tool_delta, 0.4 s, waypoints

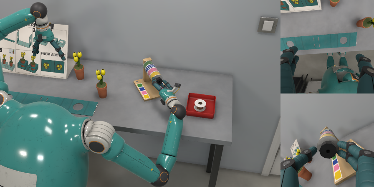R 68 1146 1380, -34 0 94, 72 64 26, 46, tips 0 -32 145, 12 31 147, -12 31 146. L -457 983 1397, 0 100 0, 95 0 -32, 126, tips 0 75 145, 12 -74 147, -12 -74 147. Base. Camera 1272, -1 66 75, 100 2 0

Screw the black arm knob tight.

R499501500500499425501t500500500i500500500m500500500 L500500500 B500500500
